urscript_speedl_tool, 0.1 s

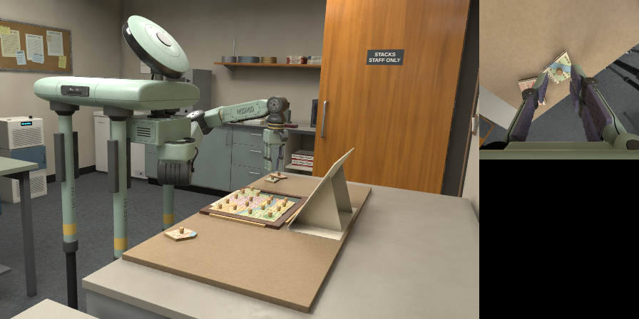R 151 323 1511, 0 100 0, -93 0 -37, 33. Base. Camera 403, 1 20 98, 100 -4 0

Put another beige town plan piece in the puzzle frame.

speedl(in_tool([0.003, 0.001, 0.092, 0.00, 0.00, 0.00]), a=5)
rq_move(209)
set_base([0.000, 0.000, 0.00])
